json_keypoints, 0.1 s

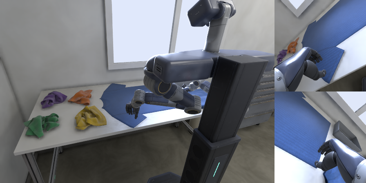R 436 -243 868, 0 0 -100, 100 0 0, 32, tips 15 23 125, 21 70 125, 4 70 126, -12 71 122, -27 73 109. L 333 224 868, 1 0 -100, -100 0 -1, 36, tips 15 -21 124, 21 -72 125, 4 -72 125, -12 -73 122, -27 -75 109. Base. Camera -473 511 1491, 83 -31 -46, -33 -94 4
{"right": {"points": [436.3, -243.5, 988.1, 410.3, -243.3, 868.1, 462.3, -243.3, 868.1], "thumb": [14.5, 23.3, 124.8], "index": [21.0, 70.1, 125.5], "middle": [4.1, 70.5, 125.5], "ring": [-12.4, 70.9, 121.8], "little": [-27.3, 73.3, 109.1]}, "left": {"points": [332.4, 224.1, 988.2, 305.4, 224.1, 868.0, 361.1, 224.1, 868.4], "thumb": [15.2, -21.4, 124.4], "index": [20.9, -72.1, 125.4], "middle": [4.1, -72.2, 125.2], "ring": [-12.4, -73.0, 121.7], "little": [-27.2, -75.3, 109.4]}, "base": [0.0, 0.0, 0.000]}

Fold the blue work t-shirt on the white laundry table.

{"right": {"points": [436.7, -244.7, 976.5, 411.5, -244.4, 856.3, 463.9, -244.4, 856.7], "thumb": [14.6, 23.0, 124.8], "index": [20.9, 70.6, 125.8], "middle": [4.1, 70.9, 125.7], "ring": [-12.5, 70.5, 121.8], "little": [-27.3, 73.2, 109.1]}, "left": {"points": [329.9, 224.2, 976.1, 303.1, 224.1, 855.8, 359.2, 224.1, 856.4], "thumb": [15.3, -20.8, 124.7], "index": [20.9, -71.9, 125.9], "middle": [4.1, -72.1, 125.9], "ring": [-12.4, -72.9, 121.7], "little": [-27.3, -74.4, 108.8]}, "base": [-0.2, 0.0, 0.000]}
